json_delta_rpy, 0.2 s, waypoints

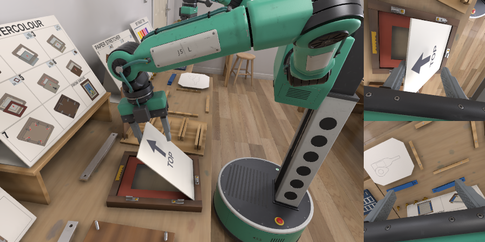R 578 9 1109, 0 0 -100, 0 100 0, 110. L 450 644 964, -26 -8 -96, -91 -31 27, 64. Base. Camera 253 1063 1316, 24 -81 -54, -94 -33 7

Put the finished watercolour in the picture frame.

{"right": {"position": {"x": -0.3, "y": -0.3, "z": 0.0}, "rotation": {"roll": -0.1, "pitch": 0.0, "yaw": 0.0}}, "left": {"position": {"x": 26.8, "y": 9.7, "z": -38.6}, "rotation": {"roll": 0.2, "pitch": -0.3, "yaw": 0.0}}, "base": {"forward": -0.1, "left": -0.2, "turn_left": 0.0}}
